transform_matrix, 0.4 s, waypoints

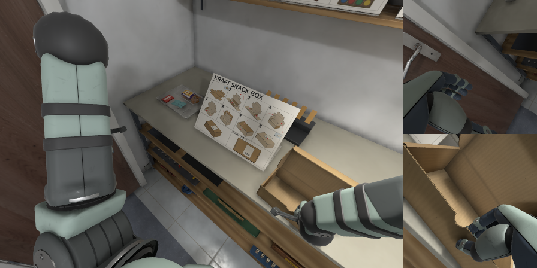R 459 -118 54, -1 1 -100, 99 -16 -1, 0, tips 13 33 104, 17 43 105, 3 42 105, -10 41 102. L 290 591 153, 1 0 -100, -41 -91 0, 70, tips 13 2 105, 18 -81 105, 4 -81 105, -11 -81 102. Base. Head 33 47. Camera 121 45 680, 57 37 -73, 54 -84 0
right matrix: 0.165 0.986 -0.005 0.459 0.986 -0.164 0.008 -0.118 0.007 -0.007 -1.000 0.054; gripper: 0.000; thumb: 0.013 0.033 0.104; index: 0.017 0.043 0.105; middle: 0.003 0.042 0.105; ring: -0.010 0.041 0.102
left matrix: 0.911 -0.412 0.006 0.290 -0.412 -0.911 0.001 0.591 0.006 -0.003 -1.000 0.153; gripper: 0.070; thumb: 0.013 0.002 0.105; index: 0.018 -0.081 0.105; middle: 0.004 -0.081 0.105; ring: -0.011 -0.081 0.102
base: 0.000 0.000 0.000
head: 0.575 0.819

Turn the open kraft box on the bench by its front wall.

right matrix: 0.381 0.925 -0.005 0.469 0.925 -0.381 0.009 -0.105 0.006 -0.008 -1.000 0.053; thumb: 0.015 0.051 0.096; index: 0.016 0.030 0.100; middle: 0.003 0.038 0.103; ring: -0.010 0.040 0.101
left gripper: 0.071; thumb: 0.012 0.003 0.105; index: 0.018 -0.080 0.105
